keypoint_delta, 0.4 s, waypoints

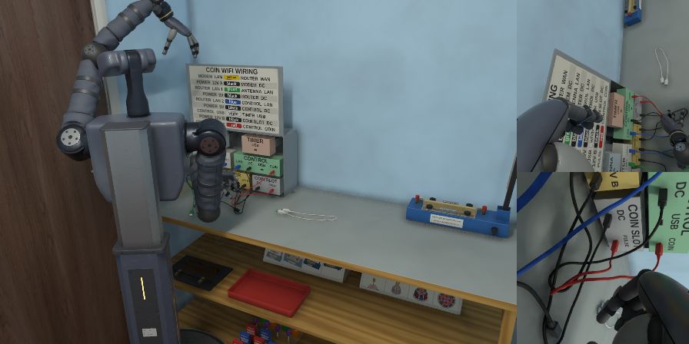R -133 764 1772, 48 71 -52, 74 0 68, 11, tips 15 28 124, 15 66 125, 6 43 74, -10 40 66, -21 39 60. L -313 149 1768, -17 97 15, -98 -15 -15, 96, tips 15 12 123, 21 -106 124, 4 -106 125, -13 -107 122, -28 -104 102. Base. Camera 1599, -1 35 94, 100 3 0

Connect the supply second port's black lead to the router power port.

R512548484493518518486518513t500501500i499499500m500500500r500500500l500500500 L500500500t500500500i500500500m500500500 B500500500
